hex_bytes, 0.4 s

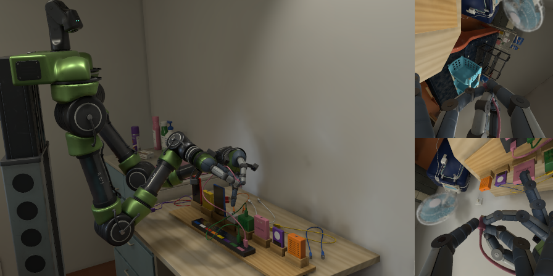R 67 467 1365, 81 55 -20, 6 27 96, 55, tips 0 -16 146, 12 104 128, -12 8 143. L 84 475 1374, 6 38 -92, 35 -87 -34, 50, tips 0 13 149, 12 -103 128, -12 -3 143. Base. Camera 748, -1 23 97, 100 5 0

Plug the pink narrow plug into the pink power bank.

8087FF80280F80F805B4480089C7CE8008008008007F27F0800800800800800800BA28008008008008008008008437DE800800800
